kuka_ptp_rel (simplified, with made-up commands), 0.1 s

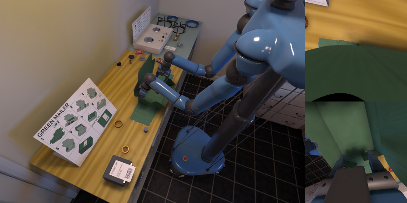R joints -18 10 103 0 -103 -64, 503 -73 117, 17 6 -98, 98 -13 17, 69. L joints -11 14 92 -3 -90 12, 570 137 88, 28 1 -96, 3 -100 0, 0. Torso joints 845. Base. Camera 208 802 1003, 23 -57 -79, -91 -41 3

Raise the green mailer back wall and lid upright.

R: PTP_REL {A1 1.73, A2 -1.41, A3 1.89, A4 0.08, A5 -1.50, A6 -4.39}
